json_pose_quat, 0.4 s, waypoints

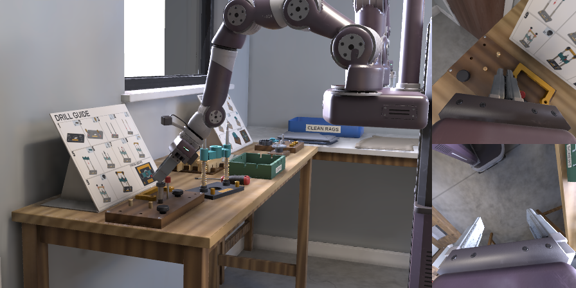R 52 -462 306, 0 0 -100, 96 -27 0, 94. L 566 212 98, 56 31 -77, 50 -87 1, 7. Base. Camera -70 1526 407, 33 -93 -15, -94 -34 2
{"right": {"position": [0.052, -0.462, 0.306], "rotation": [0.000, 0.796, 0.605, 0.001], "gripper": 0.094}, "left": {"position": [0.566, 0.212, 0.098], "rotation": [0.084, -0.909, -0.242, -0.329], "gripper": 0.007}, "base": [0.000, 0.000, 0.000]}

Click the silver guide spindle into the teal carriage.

{"right": {"position": [0.051, -0.462, 0.306], "rotation": [0.001, 0.796, 0.605, 0.001]}, "left": {"position": [0.562, 0.198, 0.191], "rotation": [0.082, -0.912, -0.229, -0.330], "gripper": 0.000}}
